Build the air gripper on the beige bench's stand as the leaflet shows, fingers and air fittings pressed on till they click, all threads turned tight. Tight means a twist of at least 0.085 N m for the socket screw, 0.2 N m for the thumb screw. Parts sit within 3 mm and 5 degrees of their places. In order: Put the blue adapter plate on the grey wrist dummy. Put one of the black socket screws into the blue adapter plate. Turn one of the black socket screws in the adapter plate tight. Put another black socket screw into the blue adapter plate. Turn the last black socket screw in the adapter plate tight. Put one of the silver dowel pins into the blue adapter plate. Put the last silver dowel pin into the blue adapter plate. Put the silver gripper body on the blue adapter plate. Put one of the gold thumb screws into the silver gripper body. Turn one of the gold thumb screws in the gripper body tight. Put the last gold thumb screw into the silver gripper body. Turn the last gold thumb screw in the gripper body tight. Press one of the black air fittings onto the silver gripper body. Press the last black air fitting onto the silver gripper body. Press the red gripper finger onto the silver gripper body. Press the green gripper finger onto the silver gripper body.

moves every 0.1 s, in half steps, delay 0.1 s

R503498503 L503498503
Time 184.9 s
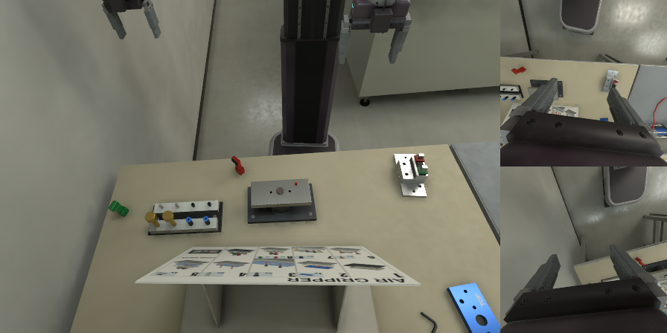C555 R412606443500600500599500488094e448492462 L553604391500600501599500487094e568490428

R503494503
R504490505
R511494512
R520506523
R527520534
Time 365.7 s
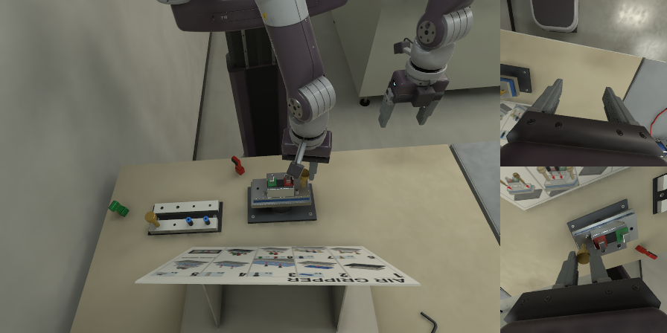C555 R517645345500600500404500527025e492532378 L575635371500600500600500500076e568510388

R500498503498612501500
R500498503498612501500
R500498503500610500500e503498495 Le501502502
R498498501500610500500
R498498501500612500500
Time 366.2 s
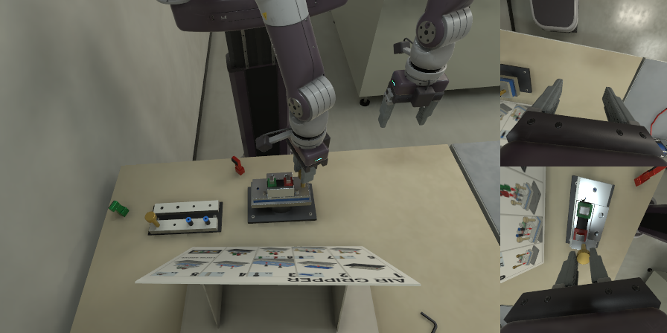C555 R517645345500600500473500596025e493532378 L575635371500600500600500500076e568510388

R498498501500612500500
R500498500500612500500
R500498500500612500500
R500498500500612500500
R500498500497612500500
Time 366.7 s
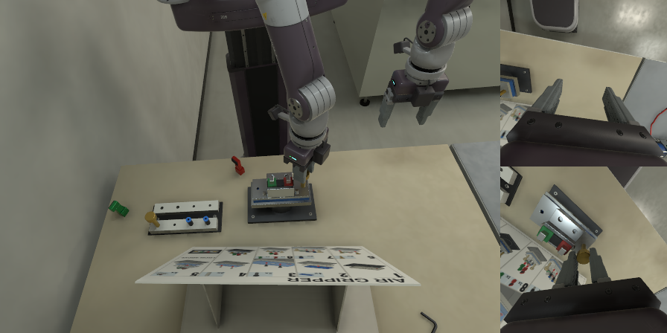C555 R517645345500600501569500572025e493532378 L575635371500600500600500500076e568510388

R500498500497612500500
R499498498498610501500
R499498498498612501500
R499498498498612501500
R497498500498612501500
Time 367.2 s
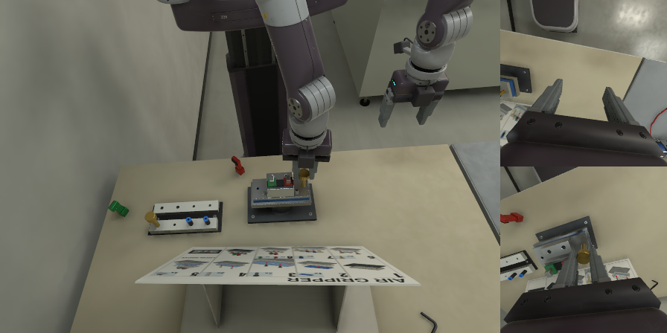C555 R517645345500600501597500478025e493532378 L575635371500600500600500500076e568510388

R497498500498610501500
R497498500498612501500
R497498500498612501500
R497498500498612501500
R497498500498612501500
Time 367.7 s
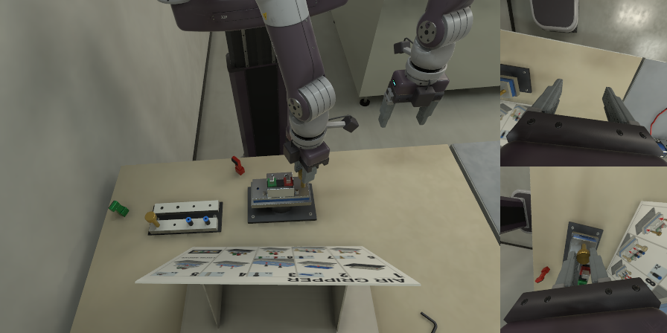C555 R517645345500600500531500405025e493532378 L575635371500600500600500500076e568510388

R497498500498612501500
R496498501500608500500
R496498501500590500500
R497498503500568500510
R497498503500538500507
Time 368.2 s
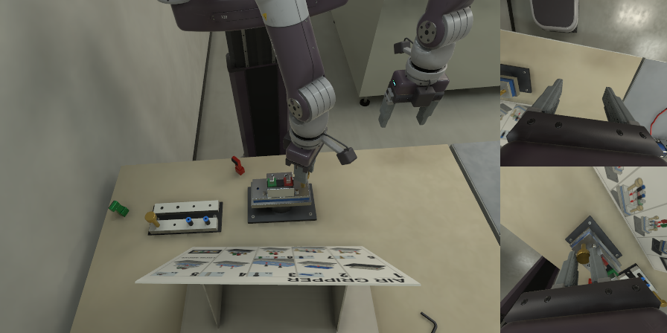C555 R517645345500600500443500418027e492532378 L575635371500600500600500500076e568510388

R497498503500514500500
hold
hold
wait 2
R497500503500476500500
R497498503500446500500
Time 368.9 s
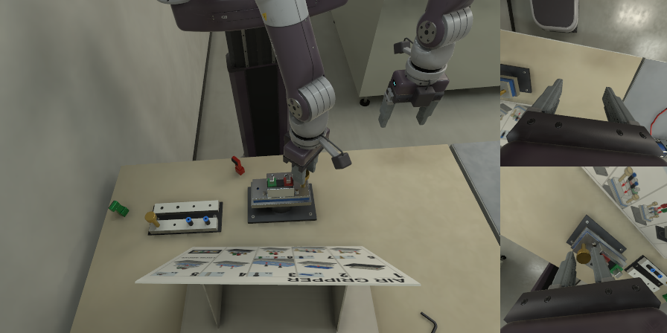C555 R517645345500600500434500425032e492532378 L575635371500600500600500500076e568510388

R498498501500418500500
R498498501500400500500
R497498503500392500500
R497498503500390500500
R498498501502388499500
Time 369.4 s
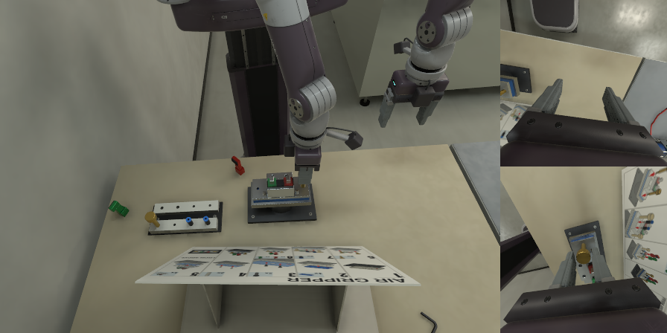C555 R517645345500600500503500400032e493532378 L575635371500600500600500500076e568510388

R498498501502388499500
R496498501500388497500
R497498503499388498500
R498498501500388500500
R498498501500390500500
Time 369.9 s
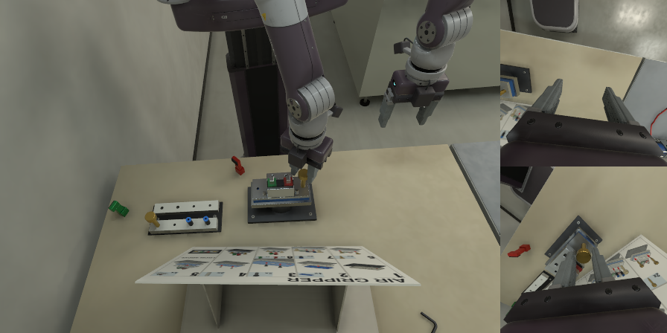C555 R517645345500600500587500452032e492532378 L575635371500600500600500500076e568510388

R498498501500390500500
R497498503500388500500
R498498501500388500500
R498498501500390500500
R498496501500390500500
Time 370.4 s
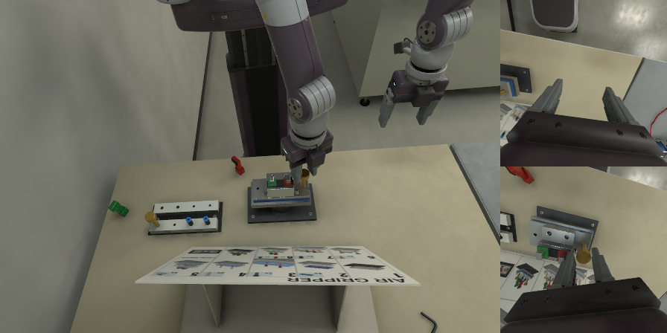C555 R517645345500600500587500550032e493532378 L575635371500600500600500500076e568510388

R497496503502388499500
R497498503502388499500
R498498501500388500500
R498498501500388500500
R497498503500392500500
